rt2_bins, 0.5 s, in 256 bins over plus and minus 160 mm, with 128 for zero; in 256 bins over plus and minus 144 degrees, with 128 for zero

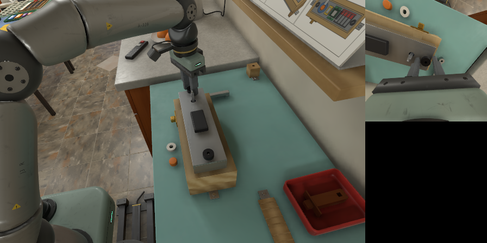R 465 345 133, 0 -1 -100, -40 91 -1, 32. Camera 423 -174 524, 0 70 -71, 98 -13 -13

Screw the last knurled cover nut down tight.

0 129 127 128 128 128 128 224
